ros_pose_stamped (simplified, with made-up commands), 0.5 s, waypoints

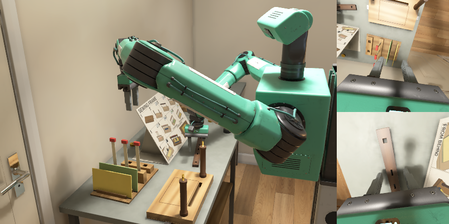R 459 -326 40, 0 1 -100, 99 17 0, 53. L 596 58 390, 0 -1 -100, 0 100 -1, 46. Base. Camera 58 1136 802, 33 -88 -35, -94 -33 -3
right_pose: {position: {x: 0.4585, y: -0.3262, z: 0.0404}, orientation: {x: -0.645, y: -0.764, z: -0.004, w: 0.003}}
right_gripper: {position: 0.0533}
left_pose: {position: {x: 0.5961, y: 0.0583, z: 0.3896}, orientation: {x: 0.000, y: -1.000, z: 0.003, w: 0.000}}
left_gripper: {position: 0.0463}
base: {forward: 0.0000, left: 0.0000, turn_left: 0.000}

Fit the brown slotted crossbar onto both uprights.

right_pose: {position: {x: 0.4547, y: -0.3223, z: 0.0143}, orientation: {x: -0.644, y: -0.765, z: -0.004, w: 0.006}}
right_gripper: {position: 0.0403}
left_pose: {position: {x: 0.5963, y: 0.0588, z: 0.3895}, orientation: {x: 0.000, y: -1.000, z: 0.008, w: 0.006}}
